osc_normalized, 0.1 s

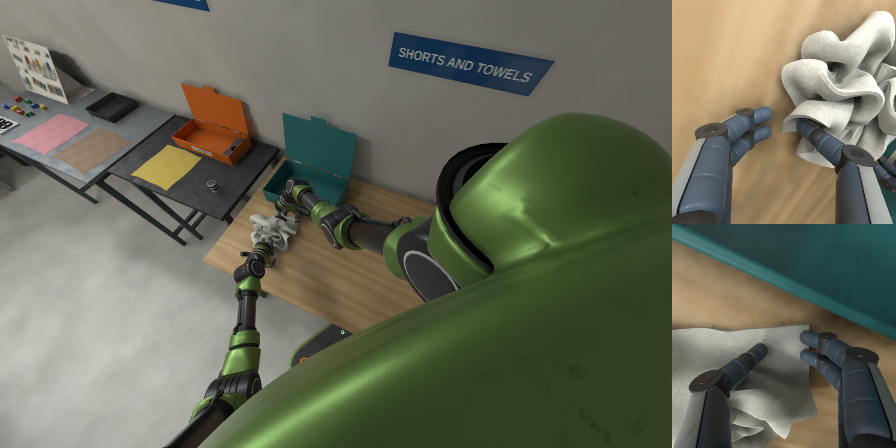R 666 -178 20, -1 -2 -100, -51 -86 2, 35, tips 0 -27 145, 12 25 146, -12 25 147. L 551 -21 24, 26 -19 -95, 74 -59 32, 27, tips 0 23 145, 12 -21 146, -12 -21 146. Base. Head -35 60. Camera 89 -39 935, 41 -29 -87, -57 -82 0

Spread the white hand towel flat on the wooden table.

[0.003, 0.001, -0.002, 0.000, 0.000, 0.000, 0.80, 0.000, 0.051, -0.016, 0.000, -0.039, -0.010, 0.000, -0.039, -0.010, 0.000, 0.000, 0.000, 0.000, 0.000, 0.000, 0.58, 0.000, 0.000, 0.000, 0.000, 0.000, 0.000, 0.000, 0.000, 0.000, 0.000, 0.000, 0.000, 0.000, 0.000]
